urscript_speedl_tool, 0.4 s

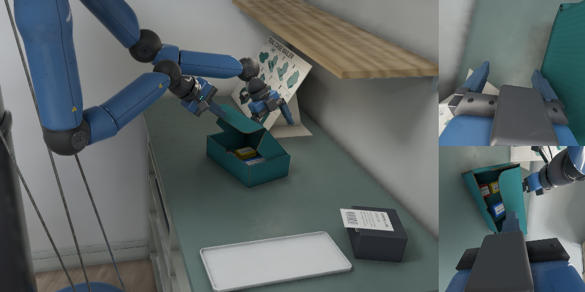R 29 539 1277, 65 63 42, 53 -78 34, 0. L 222 641 1399, 50 86 -8, -77 40 -49, 93. Base. Camera 735, 2 45 89, 100 -5 0

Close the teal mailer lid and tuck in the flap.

speedl(in_tool([0.000, 0.041, -0.019, 0.21, 0.01, -0.01]), a=5) # right
rq_move(130) # right
speedl(in_tool([0.000, 0.000, 0.000, 0.00, 0.00, 0.00]), a=5) # left
rq_move(1) # left
set_base([0.000, 0.000, 0.000])
